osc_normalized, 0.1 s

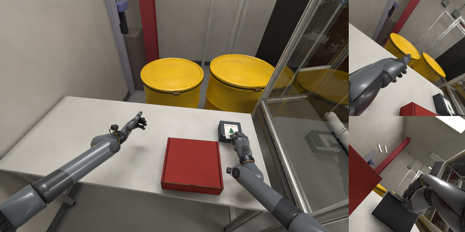R 662 -248 84, 83 11 -54, 54 8 84, 0, tips 17 41 123, 24 55 125, 6 55 124, -13 52 122. L 604 200 179, 30 -91 -30, -92 -36 18, 0, tips 67 -95 79, 27 -81 104, 6 -85 111, -16 -78 105. Base. Head 7 46. Camera 130 10 769, 69 8 -72, 12 -99 0

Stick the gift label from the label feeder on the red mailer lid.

[-0.006, -0.001, 0.014, 0.000, 0.000, 0.000, 0.99, 0.000, 0.000, 0.000, 0.000, 0.000, 0.000, 0.000, 0.000, 0.000, 0.000, 0.000, 0.000, 0.000, 0.000, 0.000, 0.000, 0.000, 0.000, 1.00, 0.000, 0.000, 0.000, 0.000, 0.000, 0.000, 0.000, 0.000, 0.000, 0.000, 0.000, 0.000, 0.000, 0.000, 0.000, 0.000, 0.000]
